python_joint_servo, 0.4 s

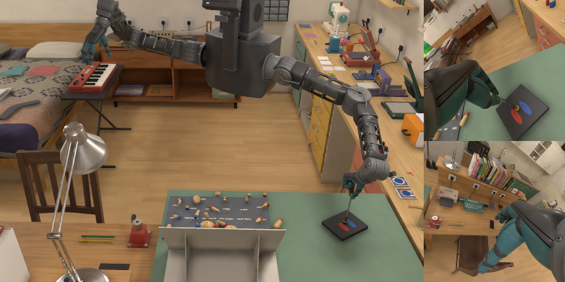R joints 107 79 -67 103 -93 95 -156, 477 -434 610, 0 0 -100, 100 0 0, 96, tips 15 -12 123, 21 106 124, 4 106 125, -13 107 122. L joints -17 79 4 68 100 -106 -157, 273 660 176, 3 -1 -100, 69 72 2, 0, tips 14 -38 124, 16 -56 127, 6 -45 66, -10 -42 59. Torso joints 758. Base. Camera 1622 820 1186, -73 -44 -52, -52 86 0
right.servo_j([1.875, 1.371, -1.161, 1.799, -1.618, 1.659, -2.729])
right.gripper.move(0.096)
right.move_thumb(0.015, -0.012, 0.123)
right.move_index(0.021, 0.106, 0.124)
right.move_middle(0.004, 0.106, 0.125)
right.move_ring(-0.013, 0.107, 0.122)
left.servo_j([-0.302, 1.381, 0.069, 1.193, 1.749, -1.856, -2.746])
left.gripper.move(0.000)
left.move_thumb(0.014, -0.038, 0.124)
left.move_index(0.016, -0.056, 0.127)
left.move_middle(0.006, -0.045, 0.066)
left.move_ring(-0.010, -0.042, 0.059)
torso.move(0.758)
base.move(0.000, 0.000, 0.000)

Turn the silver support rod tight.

left.servo_j([-0.244, 1.392, -0.004, 1.215, 1.686, -1.878, -2.850])
left.move_thumb(0.016, -0.044, 0.123)
left.move_index(0.017, -0.049, 0.125)
left.move_middle(0.006, -0.044, 0.066)
base.move(0.000, 0.000, 0.001)
